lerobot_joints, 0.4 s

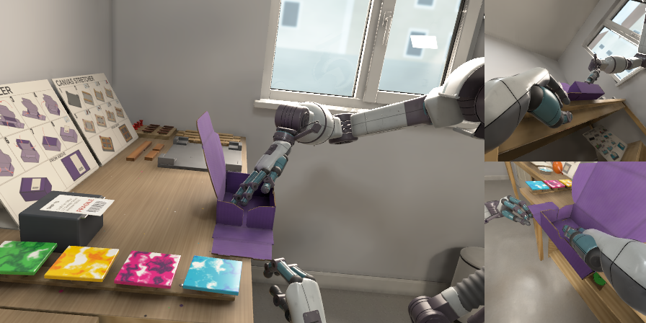R joints 86 46 -60 113 69 -68 32, 664 -61 849, -27 18 -94, 83 54 -13, 37, tips 73 128 92, 38 177 119, 6 193 121. L joints 38 28 -2 83 143 -69 -100, 686 235 788, 41 -88 -23, -10 21 -97, 18, tips 22 -39 153, 30 -77 155, 6 -77 155. Torso joints 380. Base. Camera 798 866 1227, -2 -96 -28, -99 -1 10
{"right_j1.pos": 85.6, "right_j2.pos": 45.9, "right_j3.pos": -59.6, "right_j4.pos": 112.8, "right_j5.pos": 69.4, "right_j6.pos": -68.4, "right_j7.pos": 32.2, "right_grip.pos": 31, "right_thumb_x.pos": 72.8, "right_thumb_y.pos": 127.8, "right_thumb_z.pos": 92.0, "right_index_x.pos": 37.6, "right_index_y.pos": 177.2, "right_index_z.pos": 118.9, "right_middle_x.pos": 6.1, "right_middle_y.pos": 193.3, "right_middle_z.pos": 121.3, "left_j1.pos": 37.5, "left_j2.pos": 27.6, "left_j3.pos": -1.6, "left_j4.pos": 82.9, "left_j5.pos": 143.1, "left_j6.pos": -69.4, "left_j7.pos": -100.0, "left_grip.pos": 15, "left_thumb_x.pos": 21.5, "left_thumb_y.pos": -38.8, "left_thumb_z.pos": 153.4, "left_index_x.pos": 30.1, "left_index_y.pos": -77.1, "left_index_z.pos": 155.0, "left_middle_x.pos": 6.2, "left_middle_y.pos": -77.1, "left_middle_z.pos": 154.5, "t1.pos": 380.4, "forward.pos": 0.0, "left.pos": 0.0, "turn_left.pos": 0.0}

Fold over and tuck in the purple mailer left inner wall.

{"right_j1.pos": 86.5, "right_j2.pos": 44.8, "right_j3.pos": -60.6, "right_j4.pos": 110.8, "right_j5.pos": 71.5, "right_j6.pos": -71.9, "right_j7.pos": 32.9, "right_grip.pos": 17, "right_thumb_x.pos": 72.9, "right_thumb_y.pos": 128.0, "right_thumb_z.pos": 92.0, "right_index_x.pos": 37.5, "right_index_y.pos": 177.4, "right_index_z.pos": 119.7, "right_middle_x.pos": -1.9, "right_middle_y.pos": 167.8, "right_middle_z.pos": 143.9, "left_j1.pos": 42.6, "left_j2.pos": 28.7, "left_j3.pos": -4.4, "left_j4.pos": 81.5, "left_j5.pos": 142.2, "left_j6.pos": -69.6, "left_j7.pos": -96.9, "left_grip.pos": 15, "left_thumb_x.pos": 21.6, "left_thumb_y.pos": -38.8, "left_thumb_z.pos": 153.5, "left_index_x.pos": 30.1, "left_index_y.pos": -77.1, "left_index_z.pos": 155.1, "left_middle_x.pos": 6.2, "left_middle_y.pos": -76.5, "left_middle_z.pos": 154.1, "t1.pos": 380.1, "forward.pos": 0.0, "left.pos": -0.1, "turn_left.pos": 0.0}
